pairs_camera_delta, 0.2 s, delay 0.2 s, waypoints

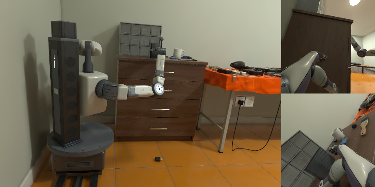R 140 -386 1661, -55 -21 81, 84 -11 54, 96, tips 15 -16 121, 21 110 122, 4 111 123, -13 111 120, -28 108 100. L -337 -9 1772, 74 49 -46, -63 75 -21, 96, tips 15 12 123, 21 -106 124, 4 -106 125, -13 -107 122, -28 -104 102. Base. Camera 921, 7 -96 -26

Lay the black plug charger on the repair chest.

R: position x=+40 y=+23 z=-77 rotation rx=+0.2 ry=-0.1 rz=+0.4 thumb thumb_x=+0 thumb_y=-1 thumb_z=+0 index index_x=+0 index_y=+0 index_z=+0 middle middle_x=+0 middle_y=+1 middle_z=+0 ring ring_x=+0 ring_y=+0 ring_z=+0 little little_x=+0 little_y=+0 little_z=+0 | L: position x=+0 y=+0 z=+0 | base forward=+0 left=+0 turn_left=+0.0
